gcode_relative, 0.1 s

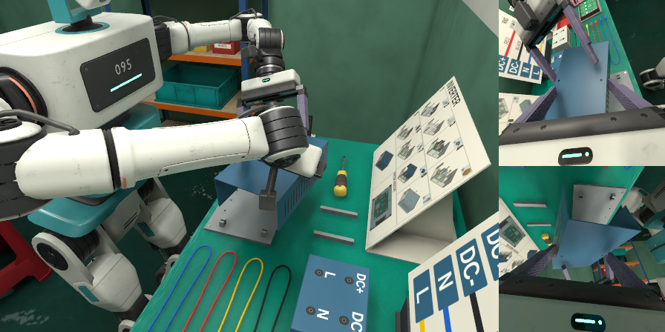R 479 10 192, -23 70 -68, -97 -9 24, 128. L 453 64 191, 27 -66 -70, -95 -6 -31, 128. Base. Camera 647 -531 579, -32 76 -57, 93 37 -3

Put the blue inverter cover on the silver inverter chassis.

T1 G91 G1 X-0.8 Y21.1 Z-0.1 A0.0 B-0.1 C-0.4 S128.0
T2 G91 G1 X-0.1 Y21.4 Z0.0 A0.3 B-0.1 C-0.3 S128.0
